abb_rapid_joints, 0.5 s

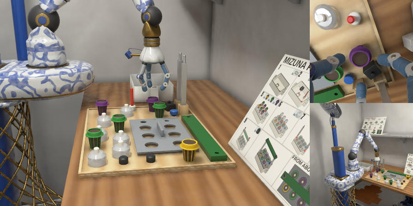R joints -4 33 -24 118 24 33 -74, 447 -112 107, 1 0 -100, 80 60 1, 58, tips 0 -37 147, 32 19 146, -32 19 146. Torso joints 585. Base. Camera 278 -1319 394, 14 95 -28, 99 -15 0
MoveAbsJ [-3.6,32.8,-23.7,118.4,24.0,32.9,-74.0], vmax, fine, tool0;
g_MoveTo 58.4;
Set_thumb [0.0,-37.3,146.7];
Set_index [31.8,18.8,146.3];
Set_middle [-32.3,18.5,146.5];
Set_torso [584.7];
Set_base [0.0,0.0,0.0];

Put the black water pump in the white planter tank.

MoveAbsJ [-1.0,37.1,-20.5,118.2,26.3,27.9,-76.1], vmax, fine, tool0;
g_MoveTo 58.5;
Set_index [32.1,19.1,146.3];
Set_middle [-32.6,18.2,146.6];
